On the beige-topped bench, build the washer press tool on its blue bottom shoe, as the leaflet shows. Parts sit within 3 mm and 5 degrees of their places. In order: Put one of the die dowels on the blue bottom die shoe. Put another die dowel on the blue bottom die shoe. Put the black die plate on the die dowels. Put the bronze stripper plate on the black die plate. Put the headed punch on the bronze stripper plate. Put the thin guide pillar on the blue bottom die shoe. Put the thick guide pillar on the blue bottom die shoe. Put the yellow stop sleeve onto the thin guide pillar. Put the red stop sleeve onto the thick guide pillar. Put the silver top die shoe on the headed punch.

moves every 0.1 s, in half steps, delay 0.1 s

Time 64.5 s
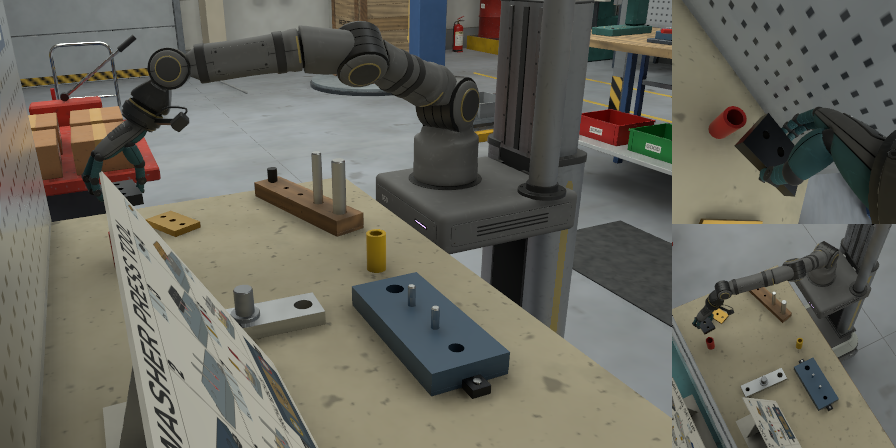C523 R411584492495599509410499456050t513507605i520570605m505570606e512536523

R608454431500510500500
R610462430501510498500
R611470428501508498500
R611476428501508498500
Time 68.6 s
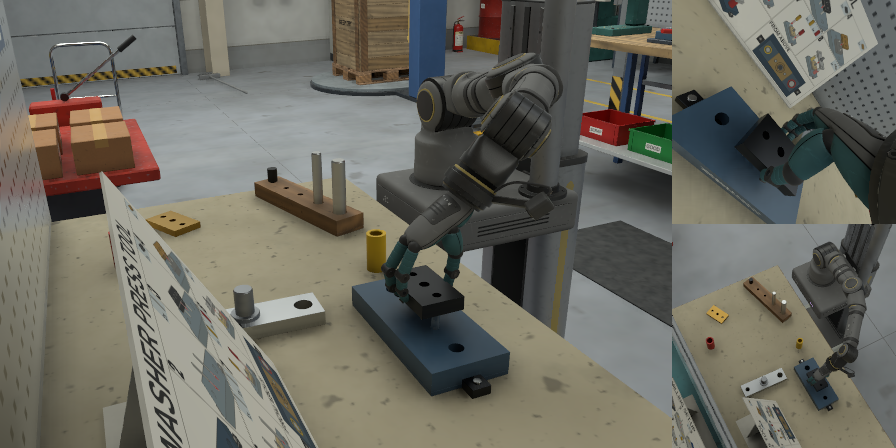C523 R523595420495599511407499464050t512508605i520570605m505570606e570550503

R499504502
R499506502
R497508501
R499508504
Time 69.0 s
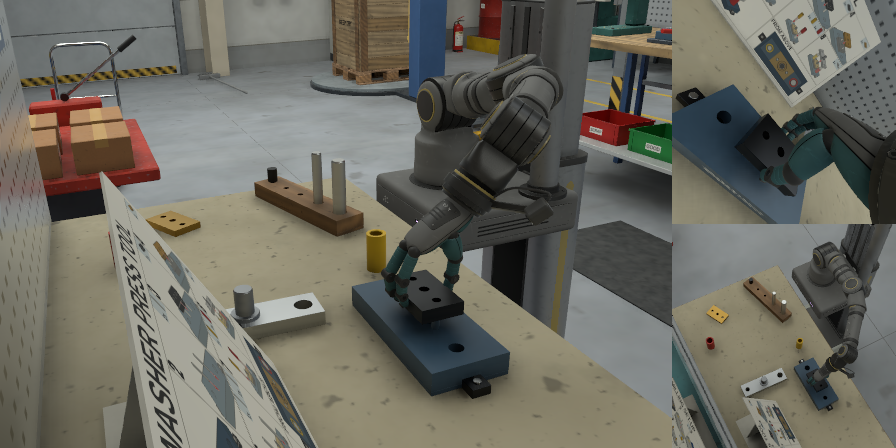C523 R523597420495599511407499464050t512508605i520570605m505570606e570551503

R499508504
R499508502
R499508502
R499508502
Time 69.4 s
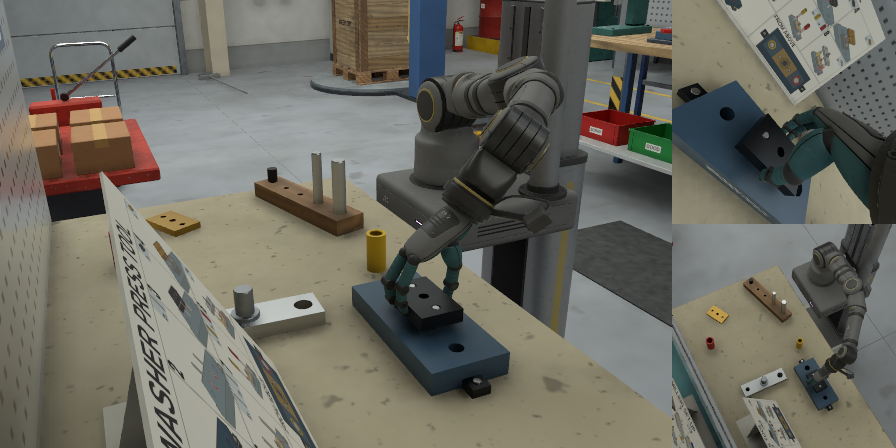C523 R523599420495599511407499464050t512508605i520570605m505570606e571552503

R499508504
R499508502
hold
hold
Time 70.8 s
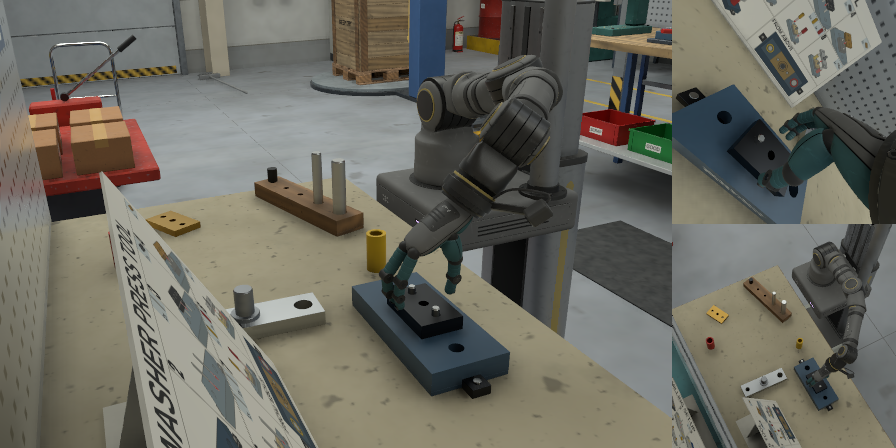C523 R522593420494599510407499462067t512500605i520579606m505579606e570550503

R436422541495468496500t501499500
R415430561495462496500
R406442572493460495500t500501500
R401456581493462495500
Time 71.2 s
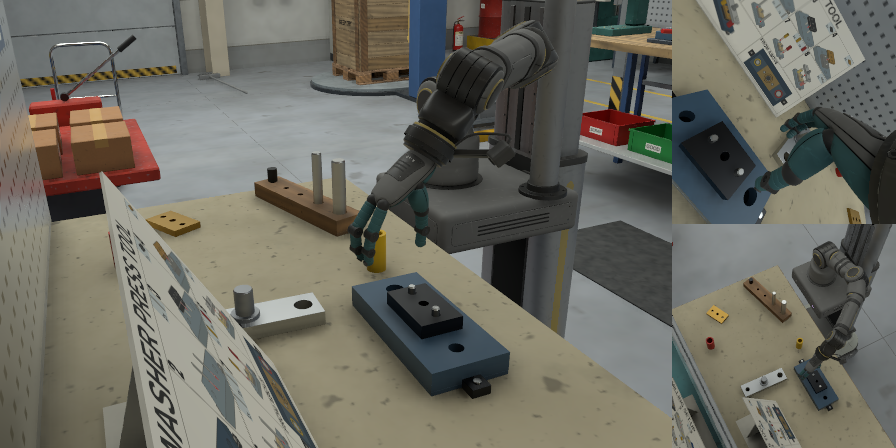C523 R510581428495600506417500444069t513498604i520580606m505580606e571535510

R397464584493466495500
R398474588495470496500e444424553
R398480588495472496500e436436552
R399486591496476494500
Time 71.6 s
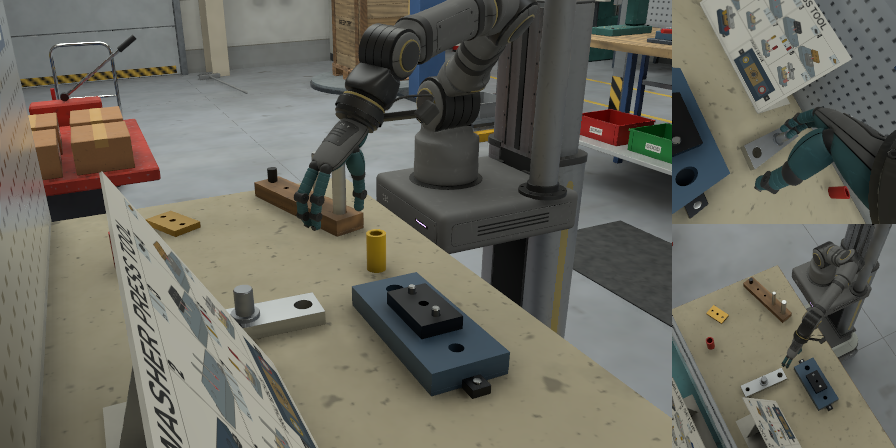C523 R492576442498600501430499429068t513499604i520580606m505580606e562520520

R398490593494478493500
R400496593494482493500
R402500594496484494500
R404504595496486494500
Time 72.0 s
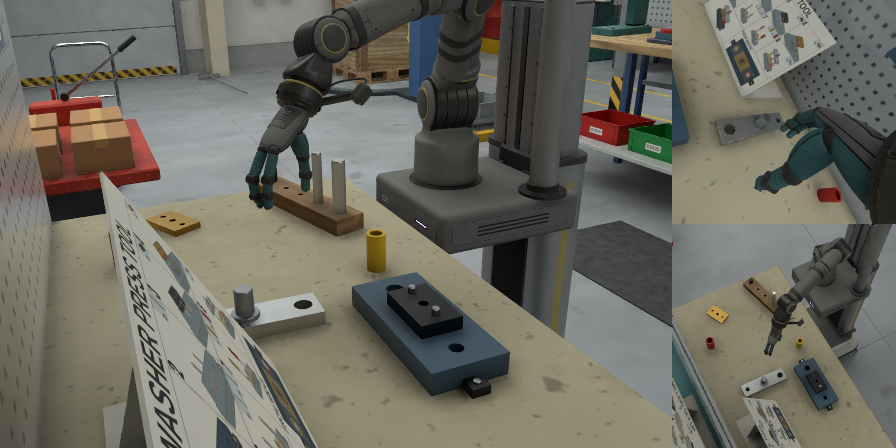C523 R475575458502600498438500421068t513499604i520580606m505580606e549513529

R405508597496488494500e439496518
R407514598496492494500
R407518598496494494500
R408522599496498494500
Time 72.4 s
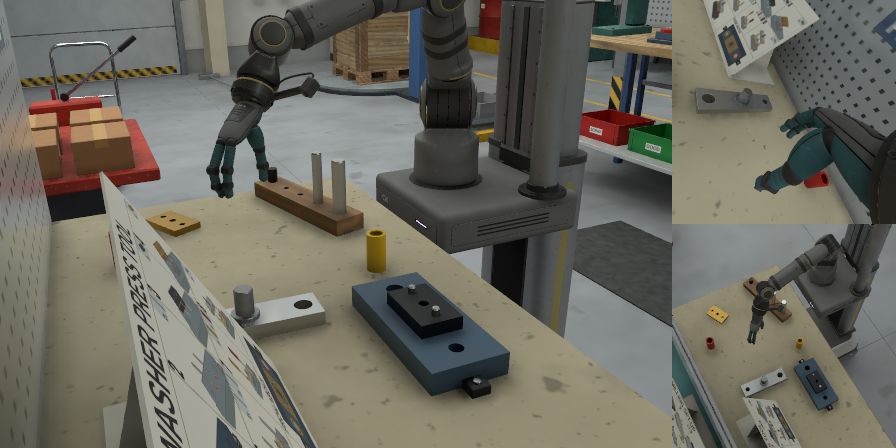C523 R459577474505600496443500418068t513499604i520580606m505580606e538513531

R408526599496500494500
R411530598496502494500
R413534599498502495500
R415538599498504495500e428538503
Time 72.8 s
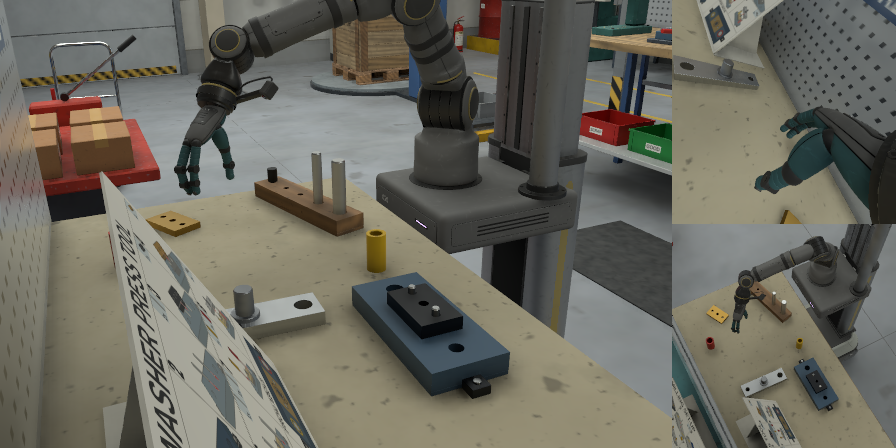C523 R443582491509599494443500418068t513499604i520580606m505580606e526517533

R417542598498506495500
R420548597496510494500
R422552596495512496500
R428558592495514496500
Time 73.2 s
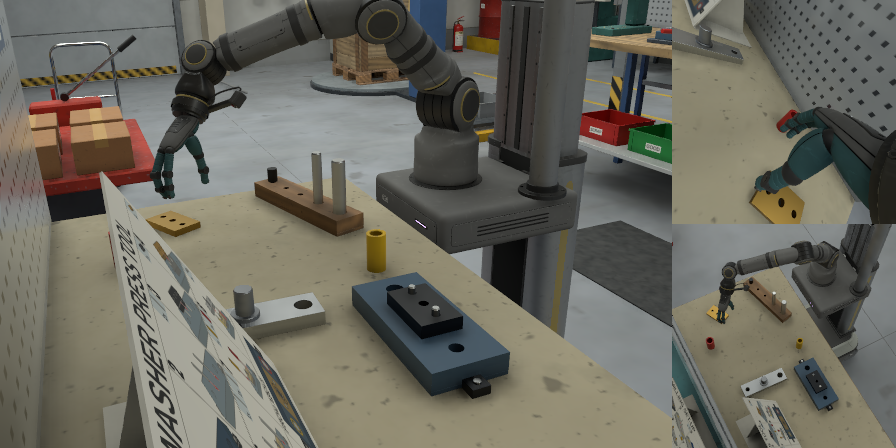C523 R429590508513599491439501421068t513499604i520580606m505580606e512524535

R437562582497512497500
R454562561499510497500
R471554540498508499500
R485534520
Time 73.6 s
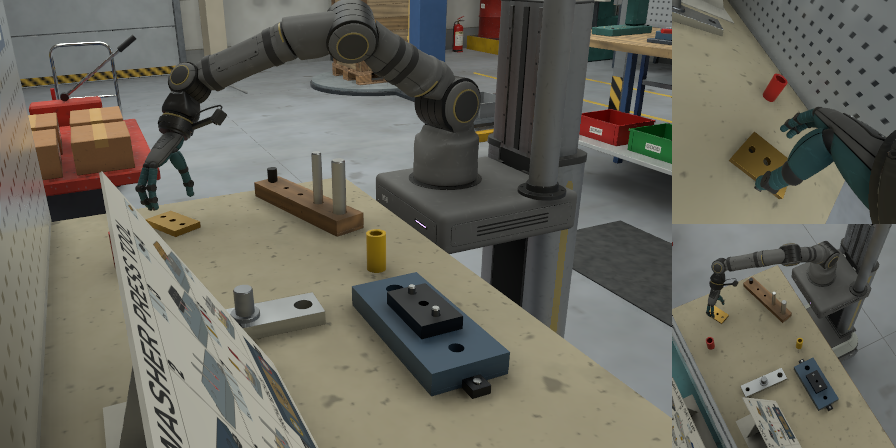C523 R420601520514598489434501425068t513499604i520580606m505580606e503532539

R494516509
hold
hold
hold
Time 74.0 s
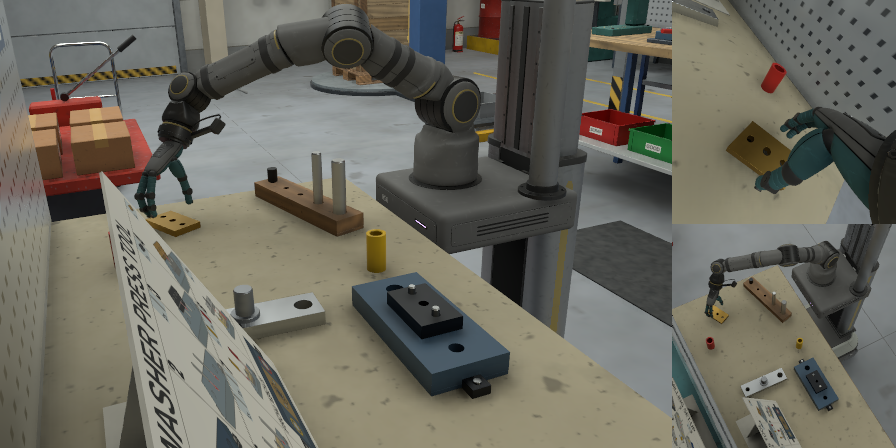C523 R419603521513598488434500425068t513499604i520580606m505580606e502533539

R500514494t500502500i500498500m500498500e501508487
R503528488502500501500t500505500i500499500m500499499
R503538486t500514501i500494501m500494500
R504534491t500503500i500499500m500499500
R503522497t500497500
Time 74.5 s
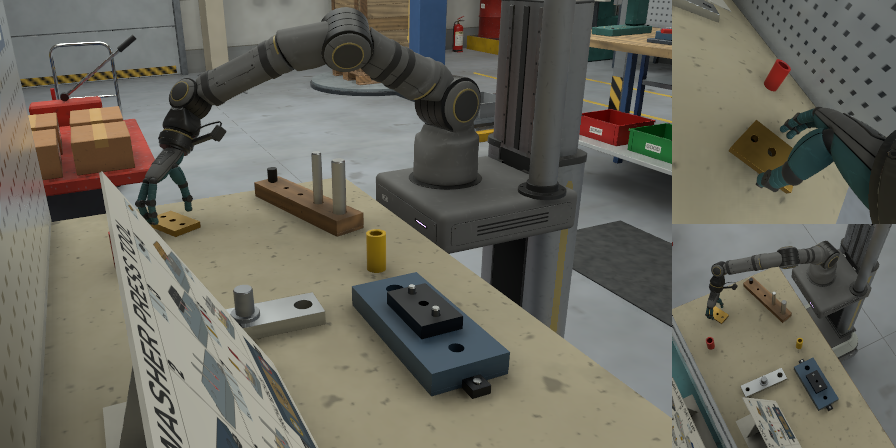C523 R420608519513599489434501425057t513507605i520576606m505576605e502535537

Rt500494499
hold
R500502500500500500500m501501500
hold
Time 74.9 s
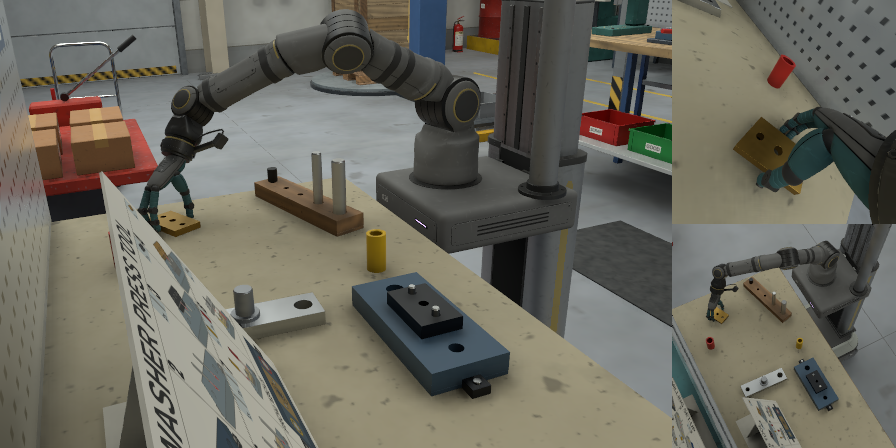C523 R420609519513599489433500425064t513501604i520577606m505577605e502535537

Rt500504500i500498500m501498500
Rt500507500i500496500m500495500
hold
Rt500506500i500496500m500495500
Rt500501500i500496499m500495500
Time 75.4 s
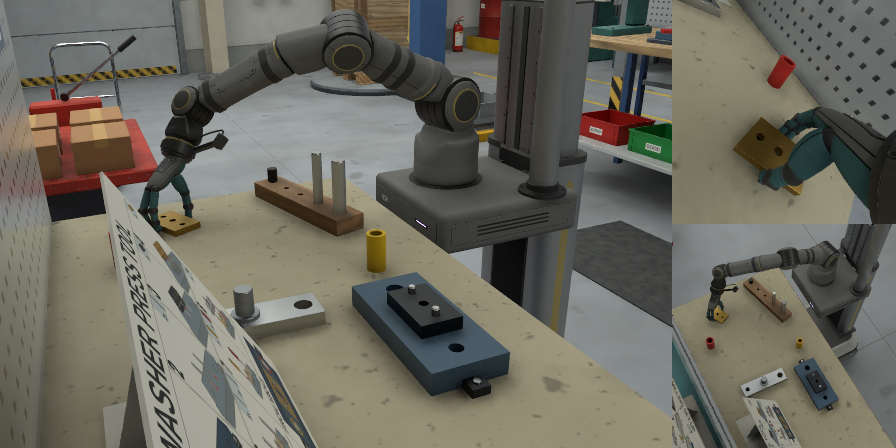C523 R420609518513599489434500425055t513506604i520573606m506573605e502535537

Ri500496499m500495500
Rt500502500i500501500m500500501
Rt501513500i500496501m500496500
Rt501524497i499491500m499491499
Rt502530495i499485499m499486498
R498498499
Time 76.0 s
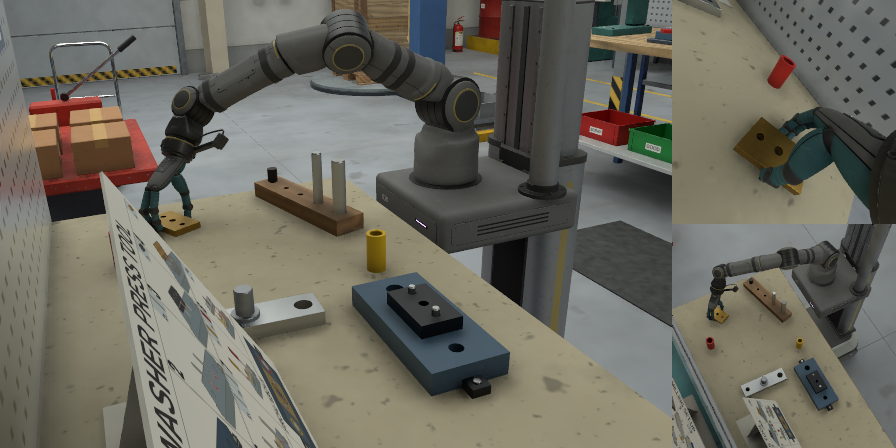C523 R420609518513599489434500425051t513509604i520572605m505572605e502535537

R498482499t502528494i499485498m500485497
R500462496500502500500
R506438479500506500500t502529494
R515426458500512500500
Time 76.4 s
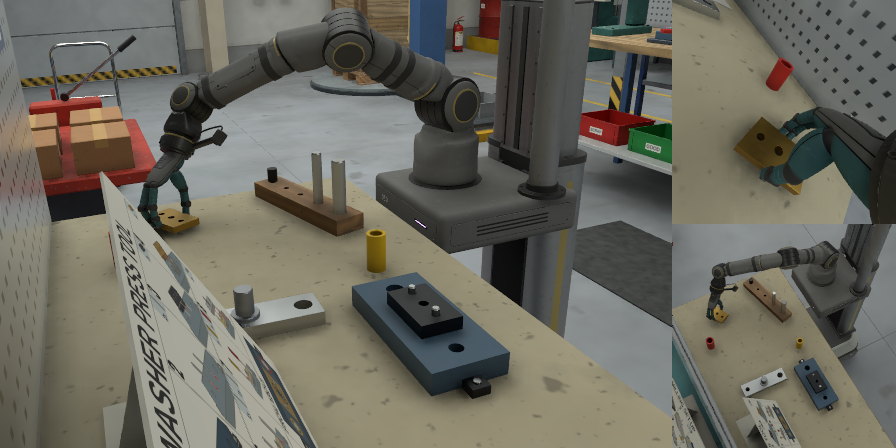C523 R420605517513599489433500426050t512509605i520571605m506571605e503533537

R527428429500520500500
R532442409500526500500
R539456397498530499500e569472452
R541466394498532499500
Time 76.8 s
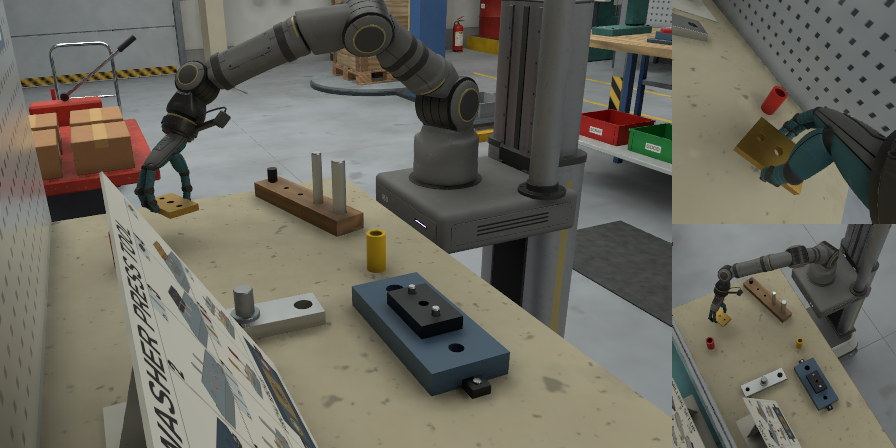C523 R425595503511599487423501436050t512509605i520571605m506571605e513526531

R543468394498534499500
R543468399500536500500
R541466413499532502500
R535466430499528502500
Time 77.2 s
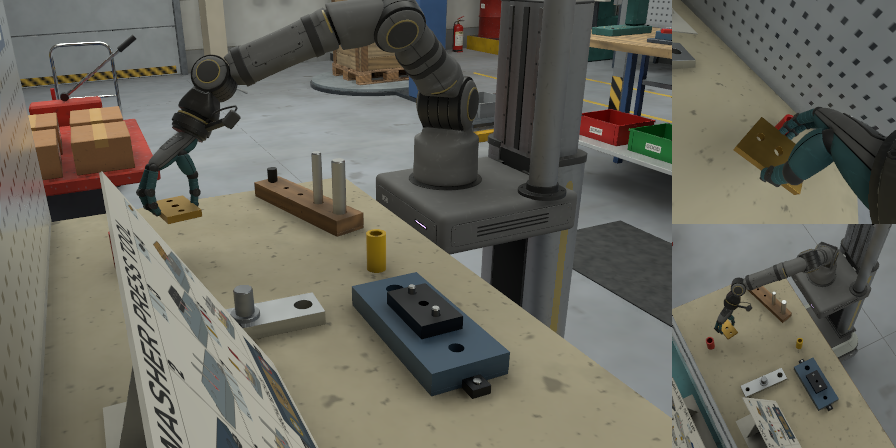C523 R433590485509598485411501454050t512509605i520571605m506571605e525525523

R522474457
R510486480500508500500
hold
R499496502
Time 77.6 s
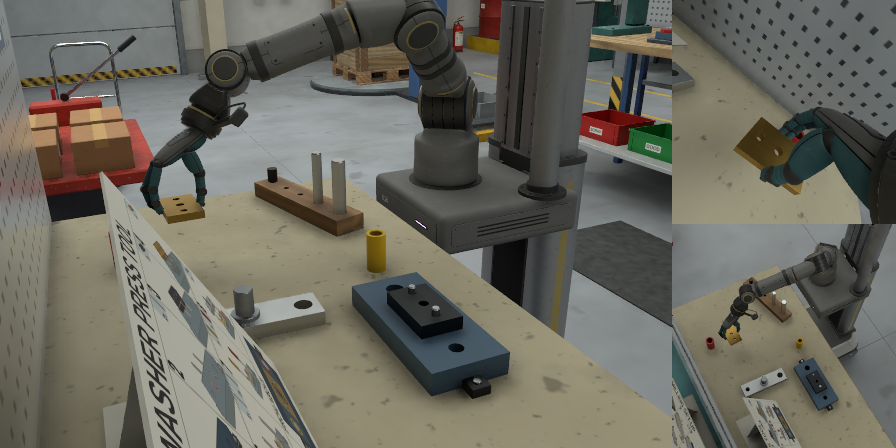C523 R435587479507598484408500460050t512509605i520571605m506571605e529525520

hold
hold
Rt504529494m499486497 B496504500
B490512500
B482522500
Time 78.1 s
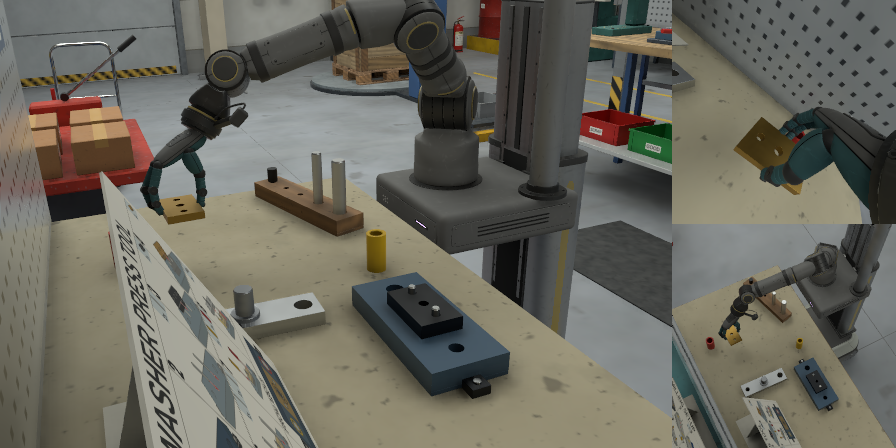C523 R436587479507598484408500460050t513509605i520571605m506571605e530525520

B475531500
B469538500
B464544500
B459549500
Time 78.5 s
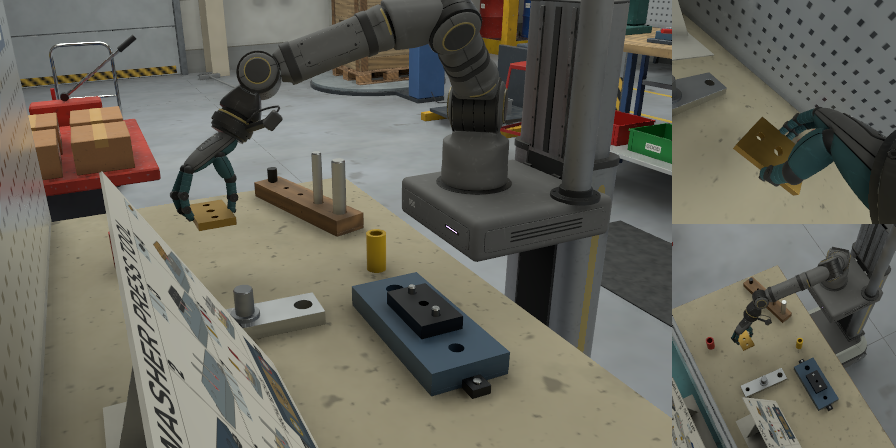C523 R454587469507598484408500460050t513508605i520571605m505571605e548525510

B456552500
B455554500
B456554500
B457552500
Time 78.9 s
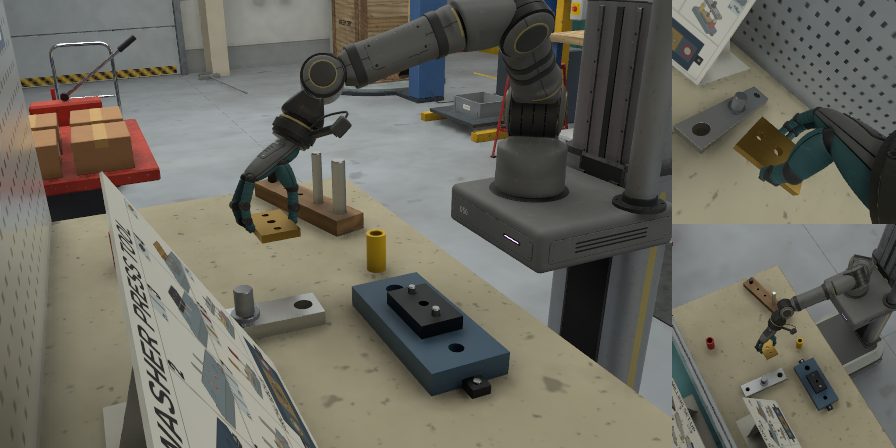C523 R479587455507598484408500460050t514508605i520571605m505571605e573525496

B460548500
B464543500
B470537500
B476529500
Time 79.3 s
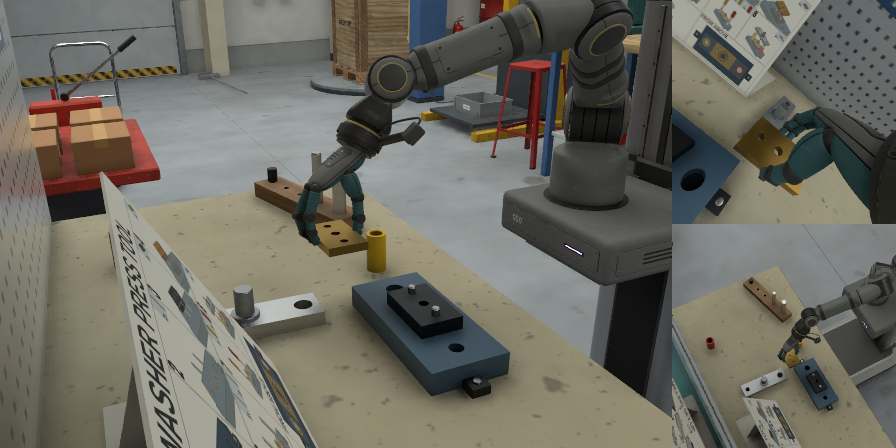C523 R500587444507599484408500460050t514508605i520571605m505571605e593525485

Rt501529494 B483520500
B490511500
hold
hold
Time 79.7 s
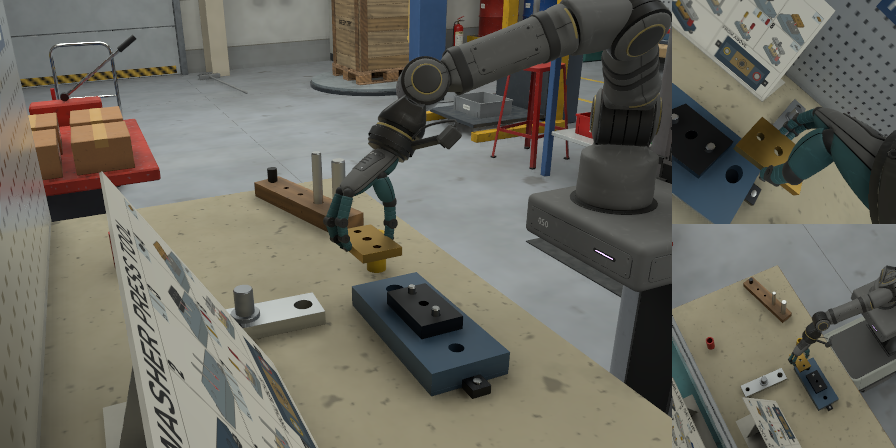C523 R507587441507599484408500460050t513508605i520571605m505571605e600525482

hold
hold
hold
hold
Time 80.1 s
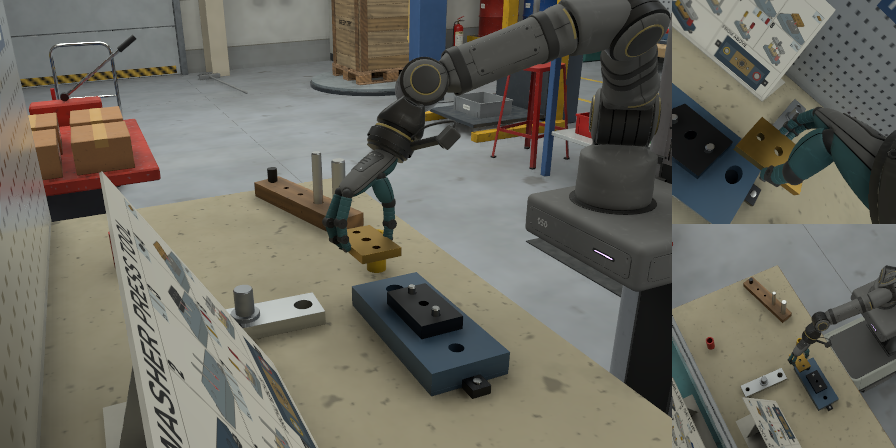C523 R506587441507598484408500460050t513508605i520571605m505571605e600525482

hold
R513500484
R529502464
R549498438500502500500
R560492425
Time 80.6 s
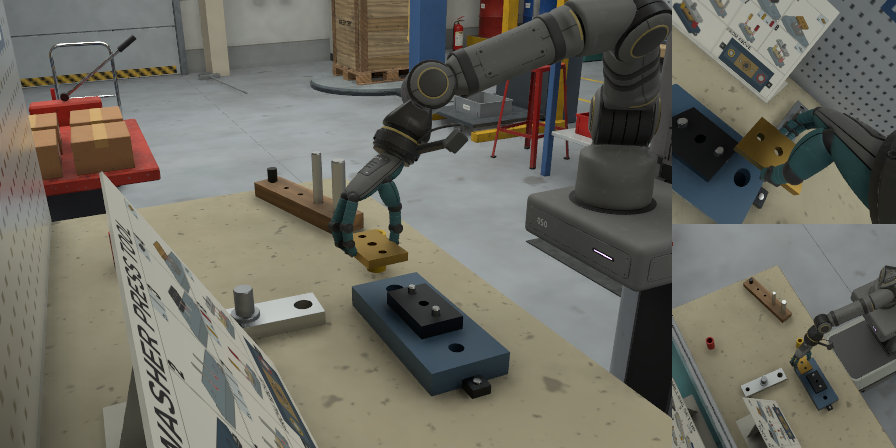C523 R510588436507598484408500461050t512508605i520571605m505571605e603525480

R565490418500504500500
R564498422
R548514444e536518474
R528526468500502500500
